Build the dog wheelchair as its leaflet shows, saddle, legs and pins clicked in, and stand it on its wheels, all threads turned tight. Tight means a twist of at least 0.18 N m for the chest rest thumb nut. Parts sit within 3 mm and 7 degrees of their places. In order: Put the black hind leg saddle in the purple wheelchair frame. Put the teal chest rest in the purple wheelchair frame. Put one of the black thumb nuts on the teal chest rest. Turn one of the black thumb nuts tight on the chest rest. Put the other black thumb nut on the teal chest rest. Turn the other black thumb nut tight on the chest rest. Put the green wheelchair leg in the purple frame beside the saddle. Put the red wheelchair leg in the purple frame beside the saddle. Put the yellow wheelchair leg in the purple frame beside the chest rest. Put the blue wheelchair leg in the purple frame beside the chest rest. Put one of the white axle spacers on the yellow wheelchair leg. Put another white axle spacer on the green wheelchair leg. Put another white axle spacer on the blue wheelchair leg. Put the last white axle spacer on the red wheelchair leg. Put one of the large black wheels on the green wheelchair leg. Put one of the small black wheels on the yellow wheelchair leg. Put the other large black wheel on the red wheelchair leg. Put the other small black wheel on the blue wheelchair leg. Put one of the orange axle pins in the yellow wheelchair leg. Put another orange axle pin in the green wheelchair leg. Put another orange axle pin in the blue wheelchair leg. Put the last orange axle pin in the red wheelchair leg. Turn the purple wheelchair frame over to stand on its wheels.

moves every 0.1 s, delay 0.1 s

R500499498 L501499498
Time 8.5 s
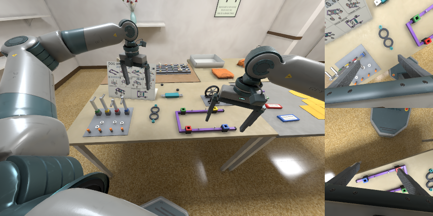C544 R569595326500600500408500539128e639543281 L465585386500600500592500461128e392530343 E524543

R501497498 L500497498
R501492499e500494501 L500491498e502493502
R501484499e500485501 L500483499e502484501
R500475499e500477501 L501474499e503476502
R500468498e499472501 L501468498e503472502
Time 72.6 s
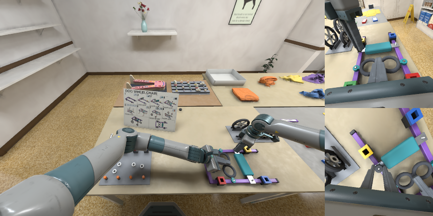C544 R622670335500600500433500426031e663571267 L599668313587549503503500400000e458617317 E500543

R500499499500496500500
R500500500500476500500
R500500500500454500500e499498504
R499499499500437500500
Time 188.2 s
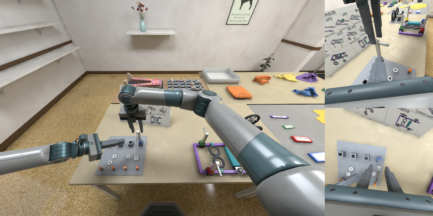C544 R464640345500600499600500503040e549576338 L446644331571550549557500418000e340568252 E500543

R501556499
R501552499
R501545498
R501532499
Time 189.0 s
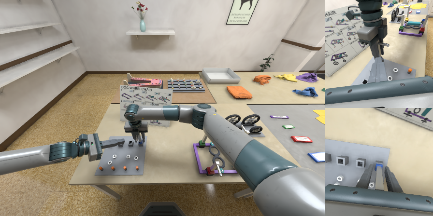C544 R464666344500600499600500503040e549591333 L446644331571550549557500418000e340568252 E500543

hold
R501499499500500500460
hold
hold
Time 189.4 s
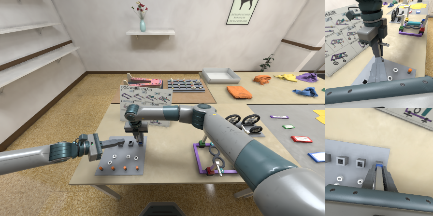C544 R465666344500600499600500503015e549591333 L446644331571550549557500418000e340568252 E500543

hold
R501497499
R501490499
R501480499
R503467499
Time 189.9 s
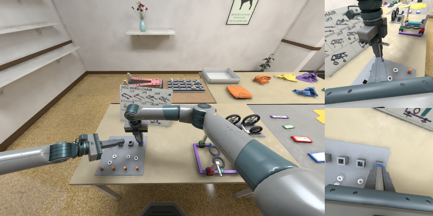C544 R464664344500600499600500503015e549590334 L446644331571550549557500418000e340568252 E500543

R507458497
R519457494
R534461490
R552469486
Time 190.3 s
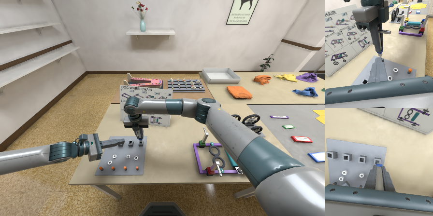C544 R470650343500600500600500503015e555583337 L446644331571550549557500418000e341568252 E500543

R566475482
R575481480
R579485479
R580489478
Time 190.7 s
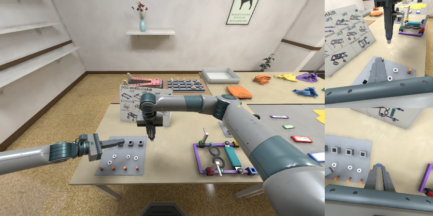C544 R492643338499600500600501503015e578580337 L446644331571550549557500418000e340568251 E500543

R580492478
R581495477
R582498477
R582500477e578494464
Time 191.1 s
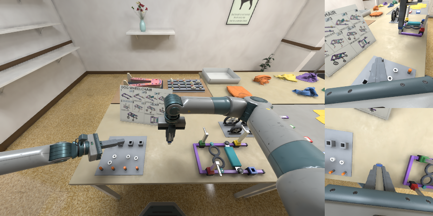C544 R516641332499600500600501503015e598579333 L446644331571550549557500418000e340568251 E500543

R582500477e577491458
R581500477e576488452
R581500477
R581500477
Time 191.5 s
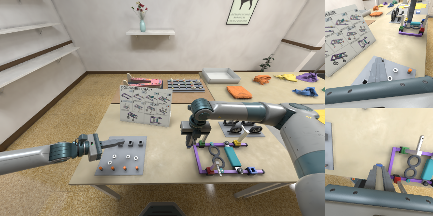C544 R543641326499600500600501503015e624577320 L445644331571550549557500418000e340568252 E500543

R581499478
R581499478
R580499478
R580499478
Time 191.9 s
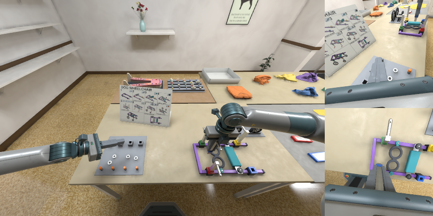C544 R570641319500600500600500503015e649572297 L445644331571550549557500418000e339568252 E500543

R580499477
R580499478
R579499478
R579499478
